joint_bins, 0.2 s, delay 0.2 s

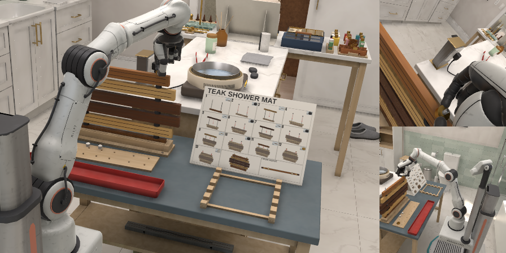R joints 17 19 63 1 84 -70, 701 -90 310, 0 0 -100, 90 43 0, 7, tips 25 46 154, 27 87 156, 9 61 95, -14 58 84, -30 57 76. Torso joints 284. Base. Camera -880 -625 856, 88 23 -41, 28 -96 7

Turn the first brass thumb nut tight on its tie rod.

125 122 136 123 115 154 0 128 128 128 128 128 128 128 128 127 128 128 128 128 128 127 128 128 128 128
